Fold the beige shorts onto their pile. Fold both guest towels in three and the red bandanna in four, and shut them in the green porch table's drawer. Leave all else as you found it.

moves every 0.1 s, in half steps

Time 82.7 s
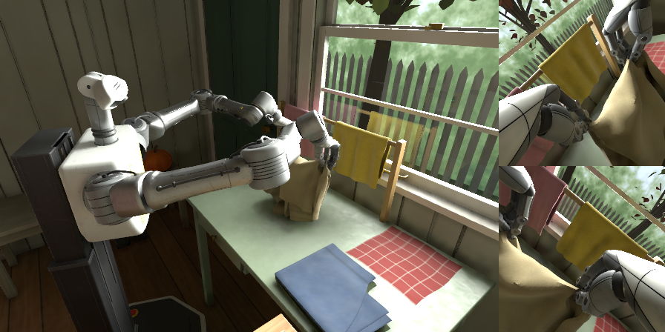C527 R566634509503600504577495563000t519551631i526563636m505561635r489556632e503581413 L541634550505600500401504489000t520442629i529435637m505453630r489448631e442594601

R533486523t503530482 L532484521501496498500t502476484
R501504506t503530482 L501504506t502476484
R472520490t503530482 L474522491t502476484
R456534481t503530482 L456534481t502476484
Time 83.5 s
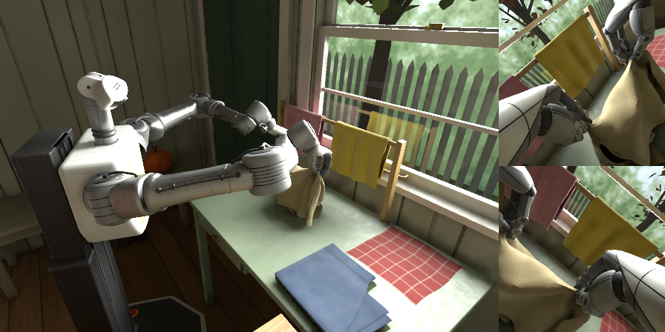C527 R559644509505600503577494563000t519551631i526563636m505561635r489556632e504584407 L533644549506600501401506486000t520442629i529435637m505453630r489448631e437600605

R436520480t503530482 L434518482498504499500t502476484e469502518
R432514482501500498500t503530482 L432514482501506498500t502476484
R429512482t503530482 L430512481501506498500t502476484
R429514482502500501500t503530482 L432514482500506500500t502476485
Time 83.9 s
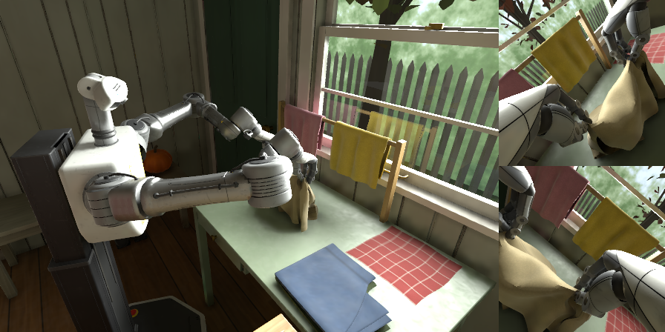C527 R545647505507600504577492563000t519551631i526563636m505561635r489556632e504586399 L519648546508600501401508490000t520442629i529435637m505453630r489448631e429601609

R430516484502500501500t503530482e499508479 L430516484500506500500t502476485
R432516485501500498500t503530482e500508482 L432516485498506499500t502476484
R435522485t503530482e500512487 L436522486498506499500t502476484
R439538486501500498500t503530482 L441536487500508497500t502476484
